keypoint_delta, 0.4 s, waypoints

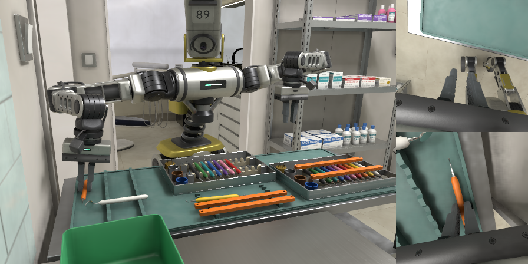R -290 349 738, -14 99 -3, -96 -14 -26, 9. L 332 253 1098, 0 100 0, -95 0 -31, 19. Base. Camera 370, 0 27 96, 100 0 0

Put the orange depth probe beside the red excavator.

R543465514492499498509502503 L501500501498500498498500498 B500500500
